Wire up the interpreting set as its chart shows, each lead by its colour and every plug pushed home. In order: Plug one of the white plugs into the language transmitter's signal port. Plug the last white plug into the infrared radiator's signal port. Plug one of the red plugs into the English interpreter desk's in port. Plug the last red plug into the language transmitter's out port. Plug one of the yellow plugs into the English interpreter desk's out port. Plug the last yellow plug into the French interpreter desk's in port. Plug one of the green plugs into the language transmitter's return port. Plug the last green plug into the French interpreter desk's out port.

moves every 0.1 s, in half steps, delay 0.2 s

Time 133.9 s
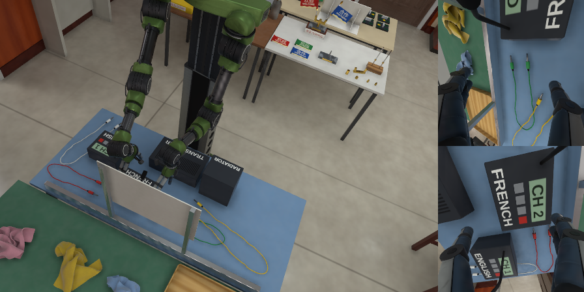C552 R443862485500600500448500415126t500425646i512574647m488574647e447780552 L485862457475588459546548575126t500575645i512426647m488426647e535813541

R499498504 L501498502
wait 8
R501498504498500501500 L499498504t500499500i500501500m500501500
R499502503492502503500 L501500508498504501500t500491500i500509500m500509500
R494508500485504505500 L501502515496508499500t500488500i500512500m500512500
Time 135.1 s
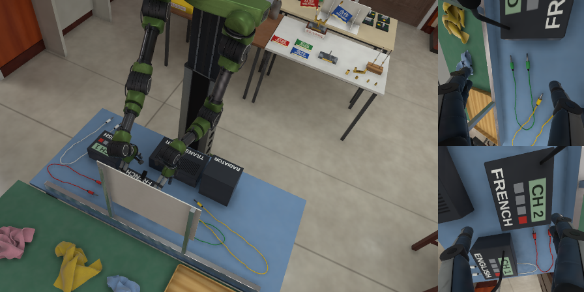C552 R443862485500600500448500415126t500425646i512574647m488574647e447780552 L485862457475588459546548575126t500575645i512426647m488426647e535813541

R488514502472506510500 L501504523492514501500t500489500i500511500m500511500
R484516508462506513500 L502506531487518500500t500498500i500501500m500501500
R482508523452508514500 L503506541485526499500t500487502i500510502m500510502
R481492536448506516500 L504506549484532497500t500498500i500501500m500501500
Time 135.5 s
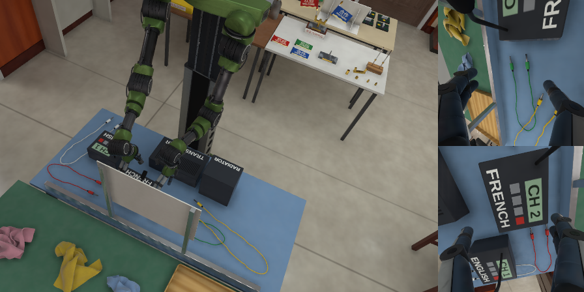C552 R441864484496599489446489416126t500425646i512574647m488574647e448792562 L485863459473587458550550571107t500563646i512439647m488439647e537814545

R480472558448506516500 L502506556485536494500t500487501i500510501m500510501
R480452572448504516500 L500506555487536492500t500502499i500499499m500499499
R479436587454502514500 L495506554489536491500t500494500i500504500m500504500
R480426596458498514500 L490506552488536489500t500505499i500497499m500497499
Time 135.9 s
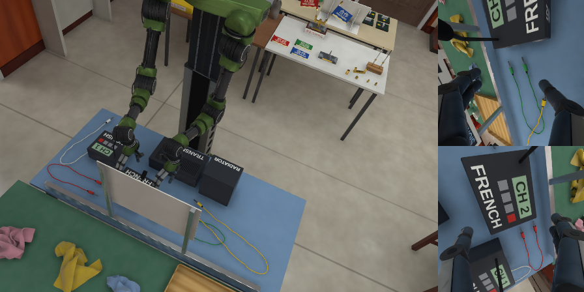C552 R438862490486591461445460426126t500425646i512574647m488574647e451810588 L485864468466583456563555555093t500554647i512444648m488444648e542817555

R479422600467498514500 L487506549489536487500
R477424601471498514500 L481506544490538484500t500505499
R473426602477500514500 L478506541492536484500
R467430602479500513500 L475506538494536483500
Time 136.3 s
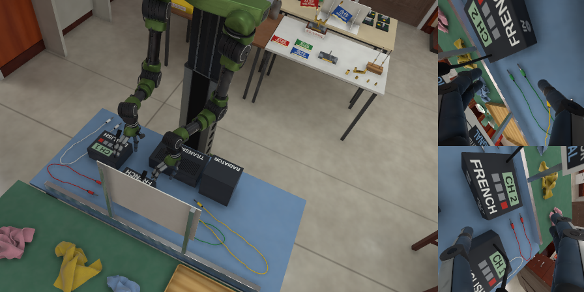C552 R434849506480577440450439439126t500425646i512574647m488574647e455818613 L483865476462583458577553536098t500557646i512443647m488443647e545818560

R458434601482504515500 L472508535496536482500
R447440598482508515500 L469508534495536480500
R435448594482514517500 L467510532497536480500
R425456589485518518500 L466510531497534480500
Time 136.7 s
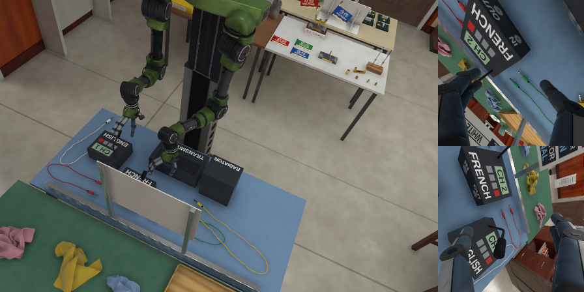C552 R427837523473567431455428447126t500425646i512574647m488574647e460819631 L479866483463586464588545516100t500559646i512442647m488442647e544818561

R413466580486520520500 L465512529497534480500
R404472571488522521500 L465512527497534478500
R396480561490524520500 L464514525497534478500
R391484552490526520500 L464516525497534478500
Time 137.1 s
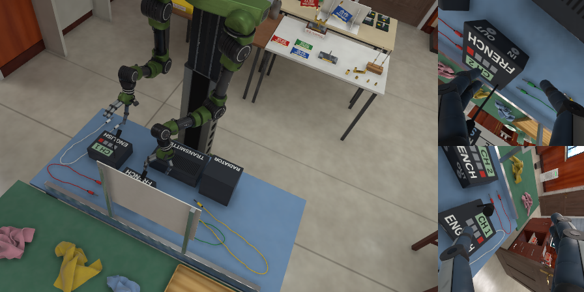C552 R413829538460557428458419459126t500425646i512574647m488574647e467817641 L473869488467589470594533496100t500559646i512442647m488442647e541818560

R386490545493528522500 L464518525497534480500
R383492542493528522500 L463518523497534480500
R381492536493526522500 L465522522497534478500
R381492534493524522500 L467524522497534478500
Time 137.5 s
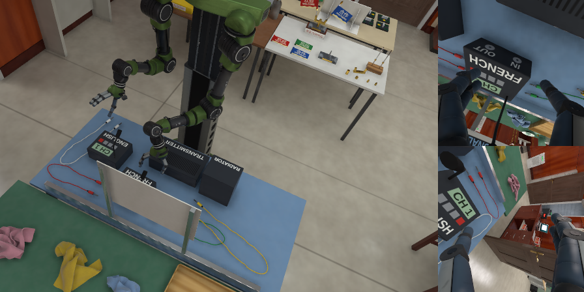C552 R393826547443547433463412470126t500425646i512574647m488574647e470817640 L466872493473593475595520475100t500559646i512442647m488442647e536817559

R382492532493524522500 L469528521497534478500
R384490533492522520500 L473532520497532480500
R398490529491520518500 L480536515499524484500
R412492526493516517500 L487536511498518488500
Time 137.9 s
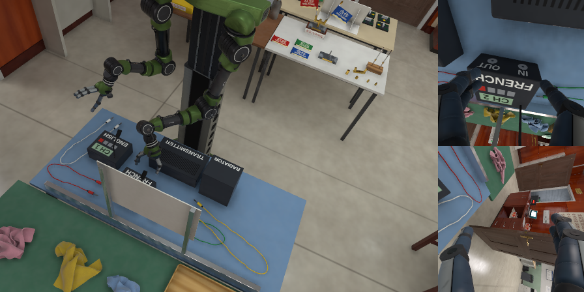C552 R372824553429536440471407479126t500425646i512574647m488574647e468818635 L460876496481596478589507456100t500559646i512442647m488442647e530815558

R437494519496512512500 L494530506498510494500
R458494514497508510500 L499522504
R479496507 L503512503500502500500
hold
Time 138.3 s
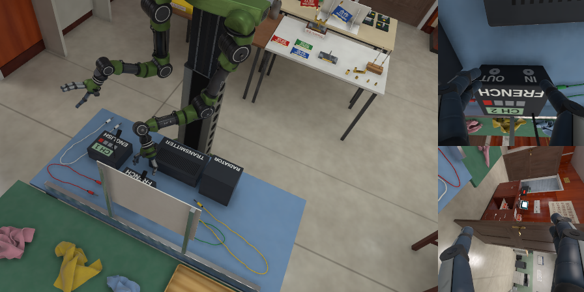C552 R357823558421527445477404485126t500425646i512574647m488574647e465819631 L458883498486597478585500447100t500559646i512442647m488442647e527815557

L503500501
hold
hold
hold
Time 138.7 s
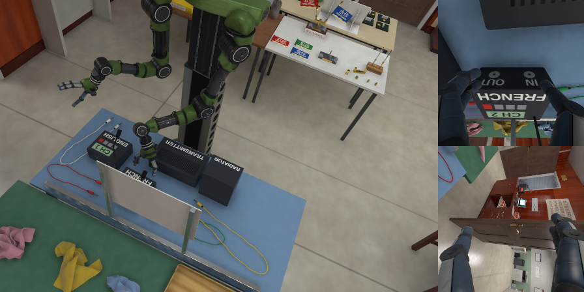C552 R355823558420526446479403486126t500425646i512574647m488574647e464819631 L458884498486597478584500446100t500559646i512442647m488442647e527815557

hold
R504496501 L504498501
R507496502
hold
L503498501
R503498501
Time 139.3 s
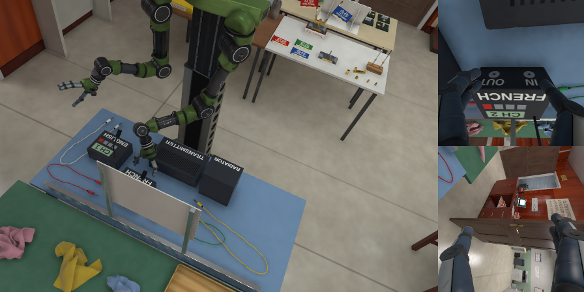C552 R355823558420526446479403486126t500425646i512574647m488574647e465819631 L458884498486597478584500446100t500559646i512442647m488442647e527815557

hold
L503500501
L503512501
L503526501
L502540499
L500550500
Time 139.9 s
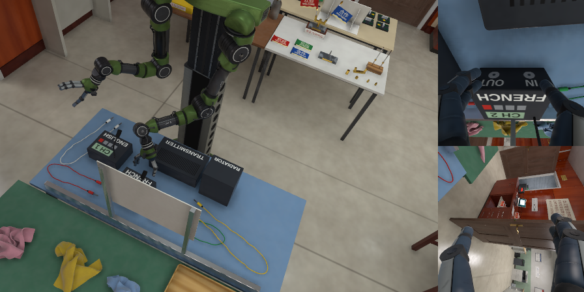C552 R355823558420526446479403486126t500425646i512574647m488574647e465819631 L458886498486597478584500446100t500559646i512442647m488442647e527814557

L502552499
L502552499
L501540496
L497528491
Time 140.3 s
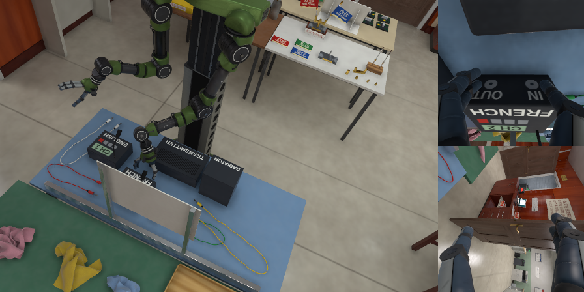C552 R355823558420526446479403486126t500425646i512574647m488574647e465819631 L458895498486597479584500446100t500559646i512442647m488442647e525813556

L493516485
L491506480
L490500476
L490498476
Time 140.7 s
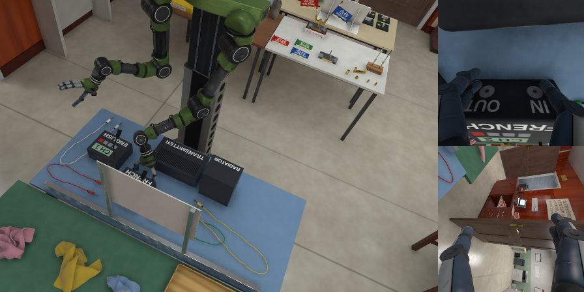C552 R355823558420526446479403486126t500425646i512574647m488574647e465819631 L457899495486597478584500446100t500559646i512442647m488442647e521812553

L488498470
L480498460499500503500
L476496455t500501500
L474496454
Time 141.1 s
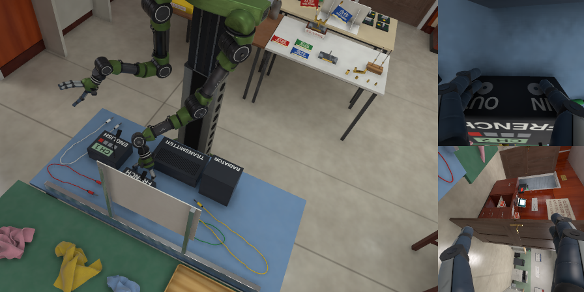C552 R356822559420526446479403486126t500425646i512574647m488574647e465819631 L456899493488597479585500447099t500558646i512442647m488441647e517810550

L479496463t500502500m500501500
hold
Lm500501500
hold
